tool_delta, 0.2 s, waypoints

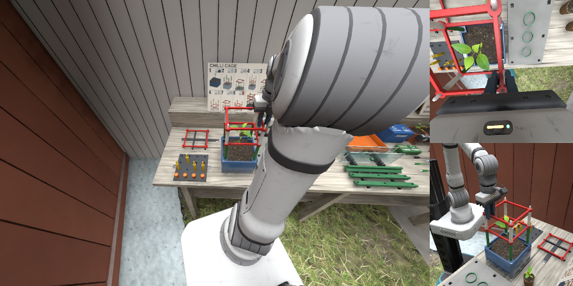R 205 401 475, 0 100 -1, 100 0 -1, 18. Base. Head -18 48. Camera 735, 0 74 67, 100 0 0

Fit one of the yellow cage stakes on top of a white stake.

R500500498500500500500 E501500
